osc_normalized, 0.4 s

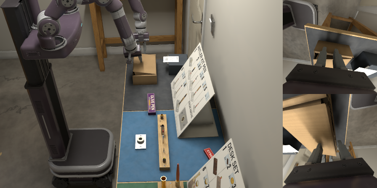R 445 7 96, 11 43 -90, -99 1 -12, 50. L 478 121 74, 0 -29 -96, 100 0 0, 24. Base. Camera 567 -1591 1153, -5 77 -63, 100 2 -6

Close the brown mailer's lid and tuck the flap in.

[0.002, -0.001, -0.046, -0.001, 0.326, 0.001, -0.06, 0.000, 0.000, 0.000, 0.000, 0.000, 0.000, 0.49, 0.000, 0.000, 0.000]
